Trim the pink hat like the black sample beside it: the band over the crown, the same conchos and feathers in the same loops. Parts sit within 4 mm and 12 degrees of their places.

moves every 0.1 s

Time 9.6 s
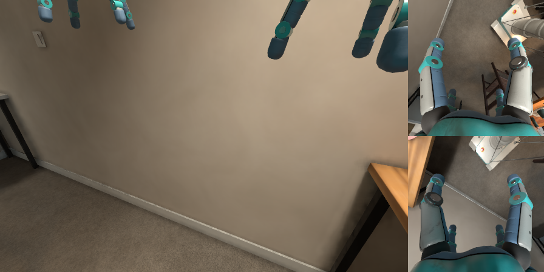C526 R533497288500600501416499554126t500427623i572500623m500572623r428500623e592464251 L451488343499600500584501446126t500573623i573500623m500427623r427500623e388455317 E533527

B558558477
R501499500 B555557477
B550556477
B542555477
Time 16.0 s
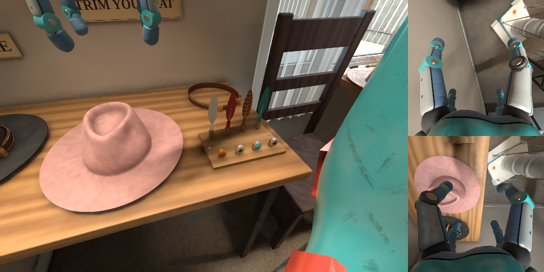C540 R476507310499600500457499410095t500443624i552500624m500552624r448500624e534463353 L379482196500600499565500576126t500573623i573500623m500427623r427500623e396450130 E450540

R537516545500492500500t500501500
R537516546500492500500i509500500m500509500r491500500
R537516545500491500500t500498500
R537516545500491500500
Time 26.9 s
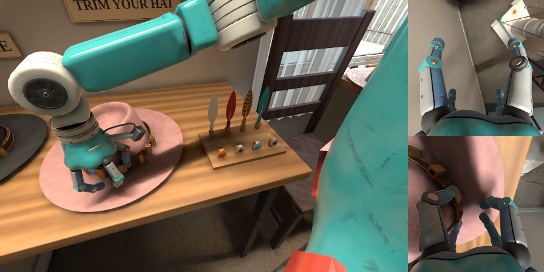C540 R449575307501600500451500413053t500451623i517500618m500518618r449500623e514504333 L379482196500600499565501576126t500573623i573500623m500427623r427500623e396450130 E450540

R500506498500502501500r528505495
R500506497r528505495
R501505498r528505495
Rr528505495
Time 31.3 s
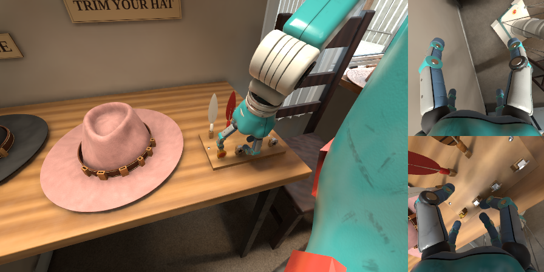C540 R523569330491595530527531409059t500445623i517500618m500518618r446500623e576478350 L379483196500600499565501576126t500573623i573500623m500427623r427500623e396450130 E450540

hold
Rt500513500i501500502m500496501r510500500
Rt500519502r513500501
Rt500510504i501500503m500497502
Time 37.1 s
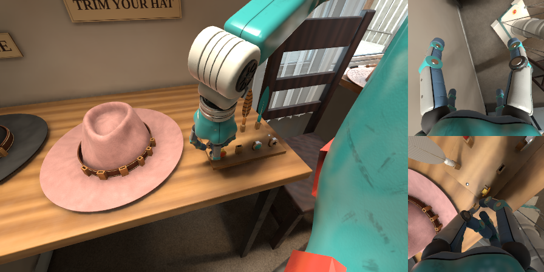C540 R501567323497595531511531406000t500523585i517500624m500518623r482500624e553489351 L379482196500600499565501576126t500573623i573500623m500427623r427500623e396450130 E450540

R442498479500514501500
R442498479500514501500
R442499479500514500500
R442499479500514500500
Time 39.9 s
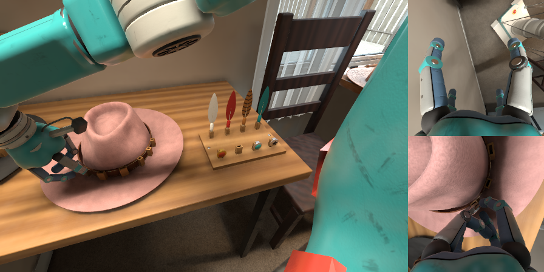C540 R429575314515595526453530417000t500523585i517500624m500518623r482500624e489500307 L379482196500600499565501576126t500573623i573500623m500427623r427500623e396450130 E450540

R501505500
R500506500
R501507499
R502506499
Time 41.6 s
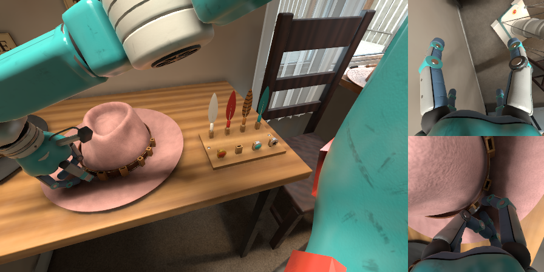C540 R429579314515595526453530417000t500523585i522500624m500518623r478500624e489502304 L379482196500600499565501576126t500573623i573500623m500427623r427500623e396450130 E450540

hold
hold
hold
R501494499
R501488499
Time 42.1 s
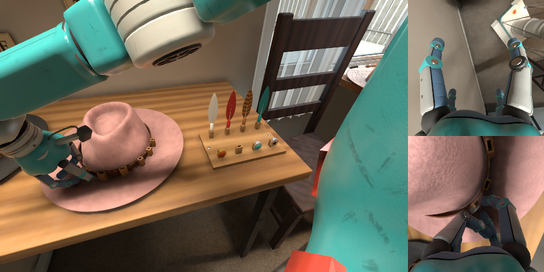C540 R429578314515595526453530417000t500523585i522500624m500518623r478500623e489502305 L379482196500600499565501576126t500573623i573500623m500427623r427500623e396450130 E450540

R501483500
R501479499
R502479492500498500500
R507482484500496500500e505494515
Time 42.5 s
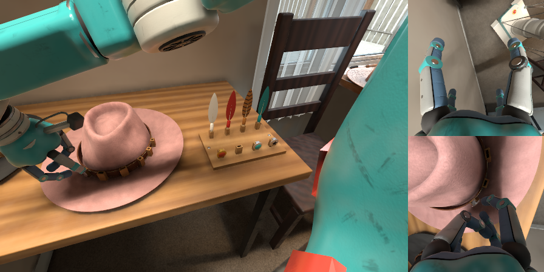C540 R429571312515595526454530416000t500523585i522500624m500518623r479500623e490500311 L379482196500600499565501576126t500573623i573500623m500427623r427500623e396450130 E450540

R521489478500493500500
R536495477500490500500
R550499488500489500500
R559499500500488500500
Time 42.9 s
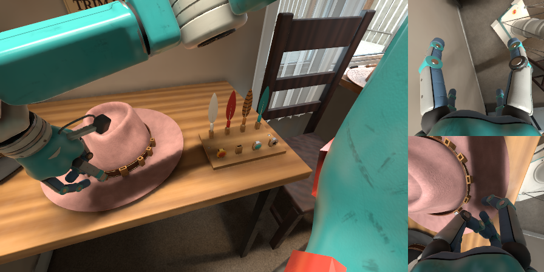C540 R443568305510595529466531411000t500523585i522500624m500518623r479500623e500501323 L379482196500600499565501576126t500573623i573500623m500427623r427500623e396450130 E450540

R562499510499488500500
R561500516499487499500
R560500519500487499500
R560500520500488499500
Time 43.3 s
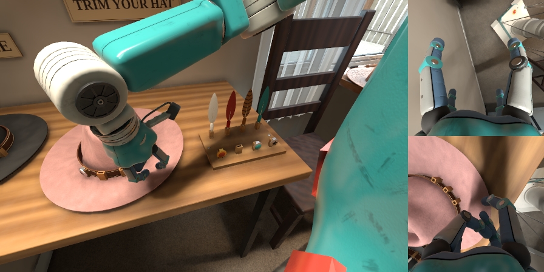C540 R473568313504595530486531406000t500523585i522500624m500518623r479500623e522501340 L379482196500600499565501576126t500573623i573500623m500427623r427500623e396450130 E450540

R559500520500488500500
R559500520500488500500
R560500520500488499500
R559500520500488500500
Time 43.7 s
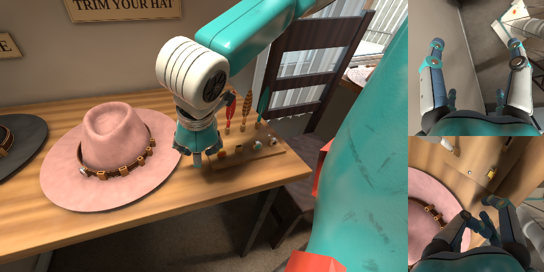C540 R496569321499595531501531405000t500523585i522500624m500518623r479500623e548494350 L379482196500600499565501576126t500573623i573500623m500427623r427500623e396450130 E450540

R559499520500488500500
R559499520500488500500
R556500519500488500500
R551500518500489500500
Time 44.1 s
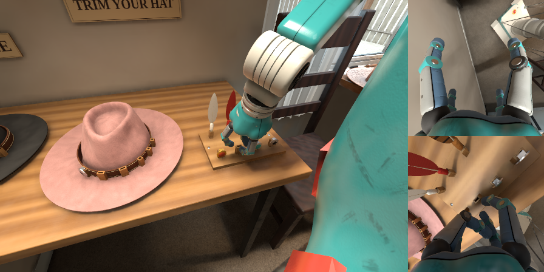C540 R524569331493595530521531407000t500523585i522500624m500518623r479500623e575480350 L379482196500600499565501576126t500573623i573500623m500427623r427500623e396450130 E450540

R540499514500492500500
R528499509500494500500
R515500506
R506500503
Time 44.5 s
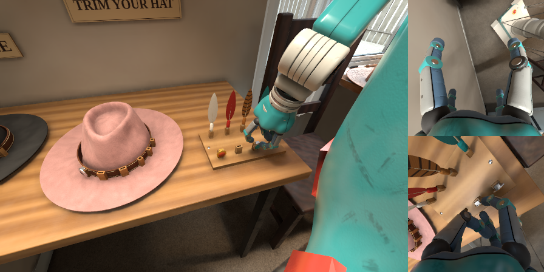C540 R534569335490595529528531409000t500523585i522500624m500518623r479500623e587471347 L379482196500600499565501576126t500573623i573500623m500427623r427500623e396450130 E450540

R502499501
hold
hold
R501507499500500499500
R501516499
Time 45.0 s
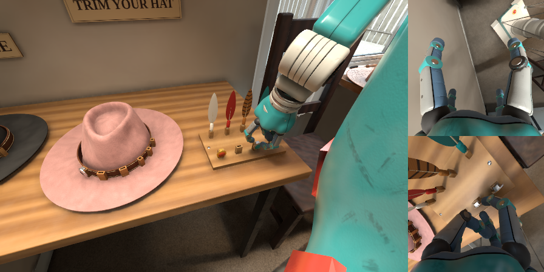C540 R535570335490595530527531409000t500523585i522500624m500518623r479500623e586472347 L379482196500600499565501576126t500573623i573500623m500427623r427500623e396450130 E450540

R501516500
R501512500
R501506499
hold
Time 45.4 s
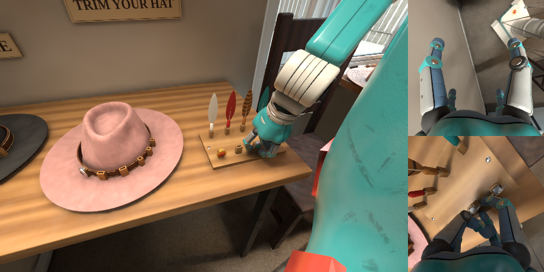C540 R535576335491595529528531409000t500523585i521500623m500518623r479500623e585477347 L379482196500600499565501576126t500573623i573500623m500427623r427500623e396450130 E450540

hold
Ri502500499
Ri498500500r505500500
Ri493500500
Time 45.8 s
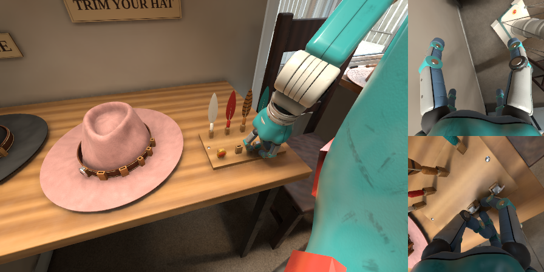C540 R535577334491595529528531409000t500523585i520500623m500518623r480500624e585477347 L379482196500600499565501576126t500573623i573500623m500427623r427500623e396450130 E450540

Ri494500500
Ri494500500r505500499
Rr507500498
Rr510500496
Ri496500498r512500495
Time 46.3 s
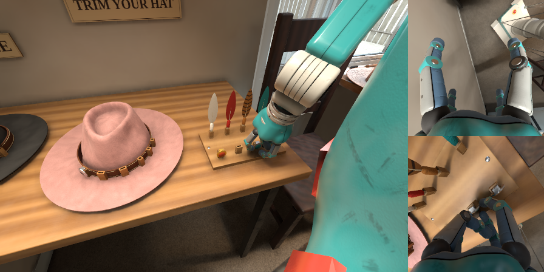C540 R535577334491595529528531409000t500523585i517500624m500518623r481500624e585477347 L379482196500600499565501576126t500573623i573500623m500427623r427500623e396450130 E450540

Ri496500497r513500494
Ri497500497r513500494
hold
hold
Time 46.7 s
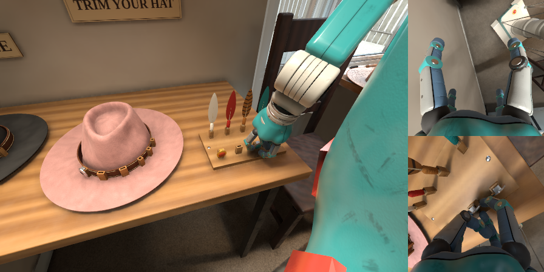C540 R535577334491595529528531409000t500523585i518500623m500518623r483500623e585477347 L379482196500600499565501576126t500573623i573500623m500427623r427500623e396450130 E450540

hold
Ri497500500r501500500
Ri495500500
Ri493500499
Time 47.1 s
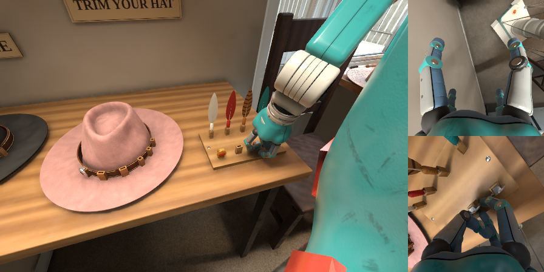C540 R535577334491595529528531409000t500523585i518500624m500518623r482500624e585477347 L379482196500600499565501576126t500573623i573500623m500427623r427500623e396450130 E450540

Ri492500499r503500498
Ri492500498r506500497
Ri493500497r509500496
hold
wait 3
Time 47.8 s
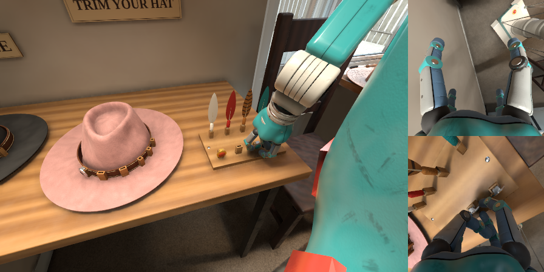C540 R535577335491595529528531409000t500523585i516500624m500518623r481500624e585477347 L379482196500600499565501576126t500573623i573500623m500427623r427500623e396450130 E450540

R500495500
R500490500
R500485500
R500482500
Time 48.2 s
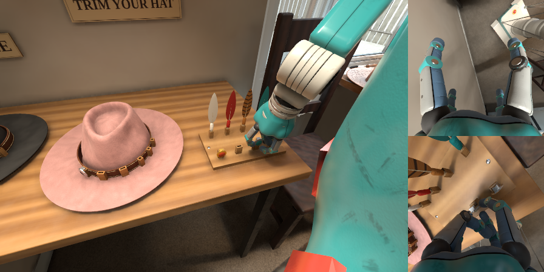C540 R535573335491595529528531409000t500523585i516500624m500518623r481500624e586474347 L379482196500600499565501576126t500573623i573500623m500427623r427500623e396450130 E450540

R500481500
R498482499
R489489496500502500500e489498505
R477496492500503500500e477512509
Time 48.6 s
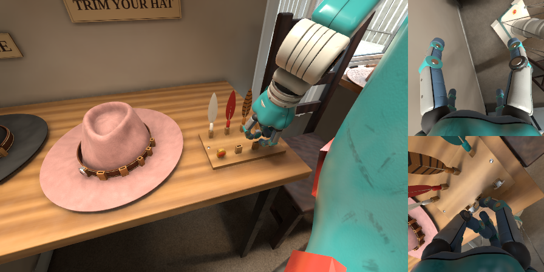C540 R533566334491595530527531409000t500523585i516500624m500518623r481500624e585470348 L379482196500600499565501576126t500573623i573500623m500427623r427500623e396450130 E450540

R463499488500504499500e466524512
R454499485500505499500
R448499482501505500500
R445499481501505500500
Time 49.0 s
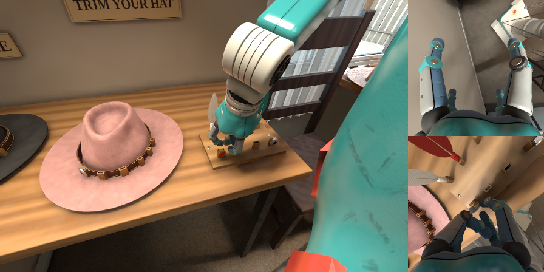C540 R514566328494595530520531407000t500523585i517500624m500518623r481500624e567482352 L379482196500600499565501576126t500573623i573500623m500427623r427500623e396450130 E450540

R444499481500505500500
R444499481500506501500
R445499481500506501500
R445499481500505500500
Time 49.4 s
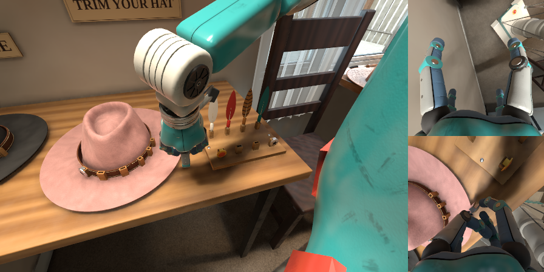C540 R489567319496595531512531406000t500523585i517500624m500518623r481500624e542493349 L379482196500600499565501576126t500573623i573500623m500427623r427500623e396450130 E450540

R444499481500505500500
R444499481500506501500
R444499481500506501500
R445500482500506500500
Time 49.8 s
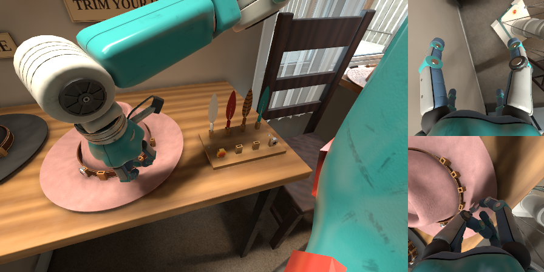C540 R461567310500595531503531405000t500523585i517500624m500518623r481500624e519498340 L379482196500600499565501576126t500573623i573500623m500427623r427500623e396450130 E450540

R449503486501505500500
R454506491501504501500
R466508497500503501500
R478507501500502501500
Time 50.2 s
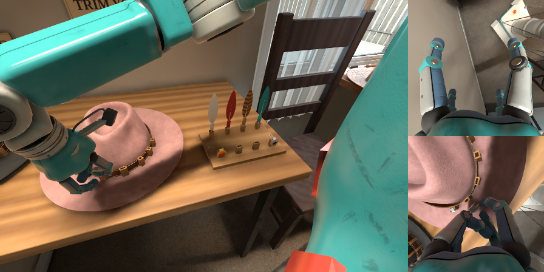C540 R443570307502595531497531405000t500523585i517500624m500518623r481500624e503500327 L379482196500600499565501576126t500573623i573500623m500427623r427500623e396450130 E450540

R489505501
R496501500
hold
R500499500
R501499500500501500500
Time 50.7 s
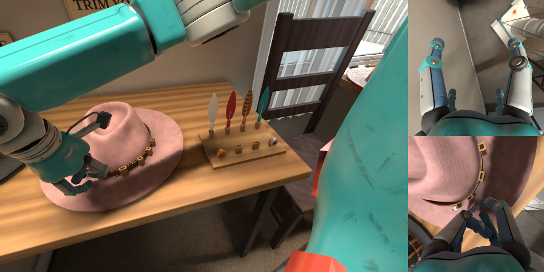C540 R441571307501595531497531405000t500523585i517500624m500518623r481500624e501501325 L379482196500600499565501576126t500573623i573500623m500427623r427500623e396450130 E450540

R501499500
hold
hold
R500499504498498500500
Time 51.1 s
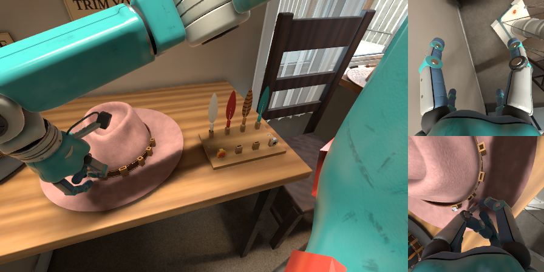C540 R441571307502595531496531405000t500523585i517500624m500518623r481500624e501501325 L379482196500600499565501576126t500573623i573500623m500427623r427500623e396450130 E450540

R500500508497496501500
R501501508498497501500
R501502505
R501502502
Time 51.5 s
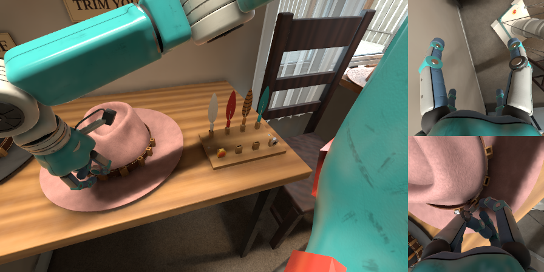C540 R441572310500596528499528404000t500523585i517500624m500518623r481500624e503501327 L379482196500600499565501576126t500573623i573500623m500427623r427500623e396450130 E450540

R500503500
R500504500
R501504500
R501505500
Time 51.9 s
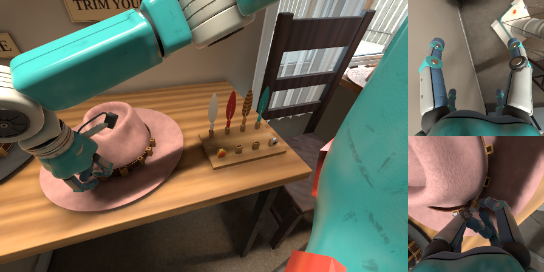C540 R441575310500596528499528404000t500523585i517500624m500518623r481500624e503502326 L379482196500600499565501576126t500573623i573500623m500427623r427500623e396450130 E450540

R501506500
R501507500
R501507500
hold
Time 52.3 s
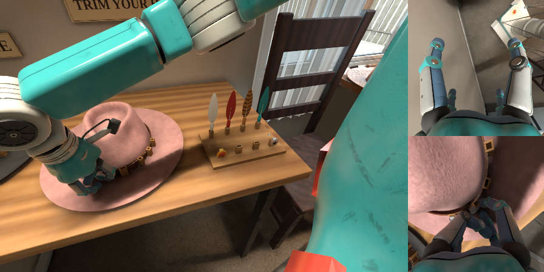C540 R441578311500596528499528404000t500523585i517500624m500518623r481500624e503503325 L379482196500600499565501576126t500573623i573500623m500427623r427500623e396450130 E450540

R501500500
hold
hold
hold
Ri504500500r498500500
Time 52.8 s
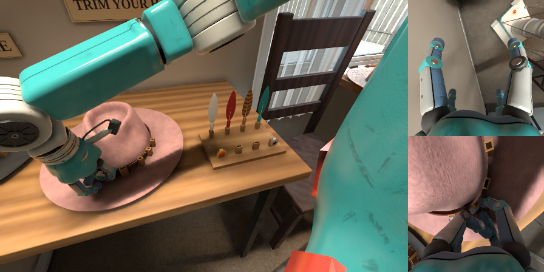C540 R441578311500596528499528404000t500523585i517500624m500518623r481500624e504503325 L379482196500600499565501576126t500573623i573500623m500427623r427500623e396450130 E450540

Ri507500500r496500500
Rr495500500
Ri505500500
Ri501500500r499500500
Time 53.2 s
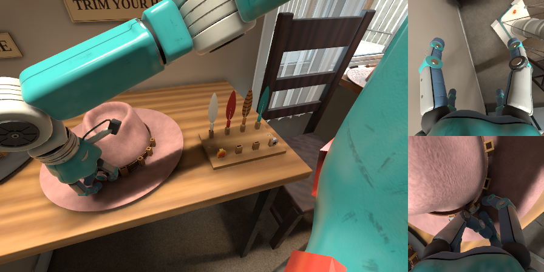C540 R441578311500596528499528404000t500523585i523500624m500518623r477500624e504504325 L379482196500600499565501576126t500573623i573500623m500427623r427500623e396450130 E450540

Ri499500499r501500499
hold
hold
Rr501500500
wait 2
R501494499
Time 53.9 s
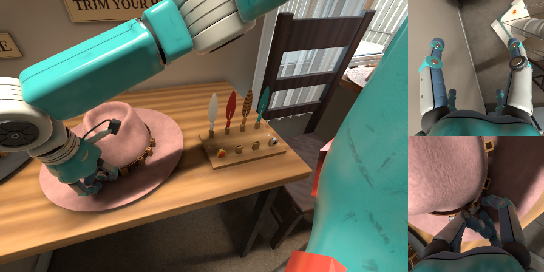C540 R441578311500596528499528404000t500523585i522500623m500518623r478500623e504504325 L379482196500600499565501576126t500573623i573500623m500427623r427500623e396450130 E450540

R501488499
R500482500
R501480499
R505480493
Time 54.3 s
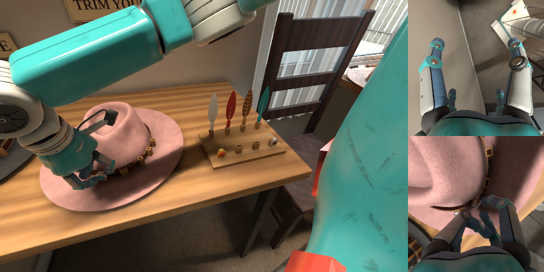C540 R442572310500596528499528404000t500523585i522500623m500518623r479500623e504501327 L379482196500600499565501576126t500573623i573500623m500427623r427500623e396450130 E450540

R512482488500499500500
R527490489500497499500
R542497494500496499500e525499520
R553500505500496500500e536497527
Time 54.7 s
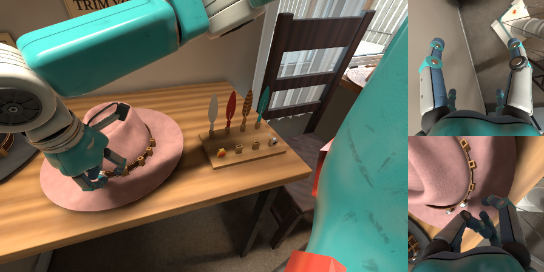C540 R450568307499596528502528404000t500523585i522500623m500518623r479500623e510499333 L379482196500600499565501576126t500573623i573500623m500427623r427500623e397450130 E450540

R557499515500496500500
R558499519500495500500
R558499519501495500500
R559500519501496499500
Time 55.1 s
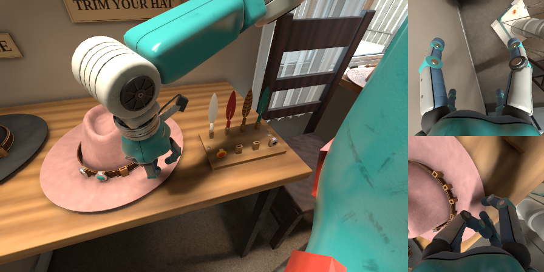C540 R475568313497596529509529405000t500523585i522500623m500518623r479500623e531496346 L379482196500600499565501576126t500573623i573500623m500427623r427500623e396450130 E450540

R558500519500496499500
R558499519500495500500
R558499519500495500500
R558500519500496499500
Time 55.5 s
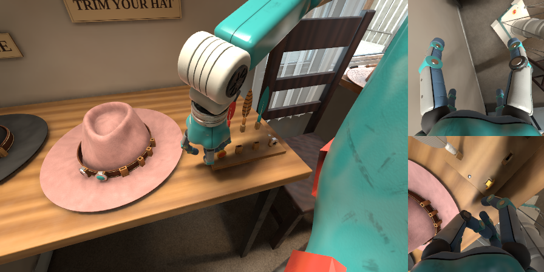C540 R503568323495596529517530406000t500523585i522500623m500518623r479500623e556489351 L379482196500600499565501576126t500573623i573500623m500427623r427500623e396450130 E450540

R558500519501496500500
R558499519501495500500
R557499519500495500500
R554499518500496500500
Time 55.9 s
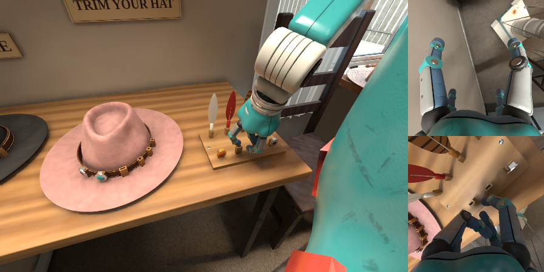C540 R528569332493595529523530408000t500523585i522500623m500518623r479500623e581475349 L379482196500600499565501576126t500573623i573500623m500427623r427500623e396450130 E450540

R548499516501497500500
R537499512500497500500
R526499509500498500500
R514499505
